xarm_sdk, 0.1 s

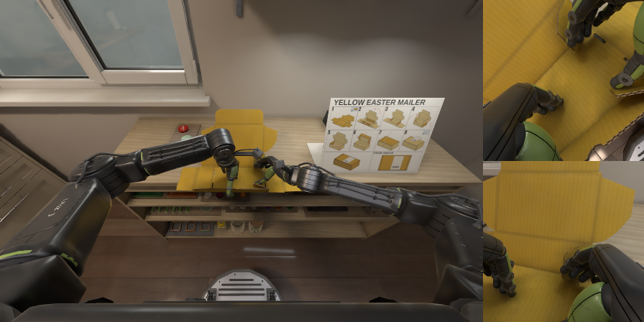R 485 -65 892, 8 63 -77, 100 -4 8, 70, tips 15 5 125, 21 89 126, 4 91 125, -13 92 122, -27 93 108. L 438 36 889, -40 6 -92, -91 14 40, 96, tips 15 11 123, 21 -104 125, 4 -104 125, -12 -105 122, -28 -102 103. Base. Head 0 49. Camera 97 -1 1407, 66 0 -75, 0 -100 0
right.set_servo_cartesian([484.7, -65.0, 891.5, 174.2, -39.5, 91.6])
right.set_gripper_position(615)
right.move_thumb(15.2, 5.4, 124.9)
right.move_index(20.8, 89.3, 125.9)
right.move_middle(4.4, 90.6, 124.9)
right.move_ring(-12.7, 92.4, 121.5)
right.move_little(-27.3, 93.2, 107.7)
left.set_servo_cartesian([438.2, 35.5, 889.3, 156.4, -0.2, -98.6])
left.set_gripper_position(850)
left.move_thumb(15.2, 11.3, 123.0)
left.move_index(21.0, -103.8, 124.9)
left.move_middle(3.9, -103.9, 125.1)
left.move_ring(-12.3, -105.4, 122.0)
left.move_little(-27.7, -102.4, 103.3)
base.move(0.0, 0.0, 0.0)
head.move(-0.1, 48.6)

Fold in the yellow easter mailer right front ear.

right.set_servo_cartesian([485.8, -65.5, 891.9, 174.3, -39.5, 91.5])
right.set_gripper_position(646)
right.move_thumb(15.2, 3.2, 124.9)
right.move_index(20.7, 90.4, 125.8)
right.move_middle(4.4, 91.6, 124.9)
right.move_ring(-12.7, 92.6, 121.5)
right.move_little(-27.4, 93.5, 107.9)
left.set_servo_cartesian([436.0, 37.0, 878.0, 154.1, -0.4, -98.7])
left.move_thumb(15.2, 11.1, 123.9)
left.move_index(21.1, -106.2, 124.2)
left.move_middle(4.2, -127.3, 119.3)
left.move_ring(-12.3, -104.9, 122.0)
left.move_little(-28.0, -103.7, 102.4)
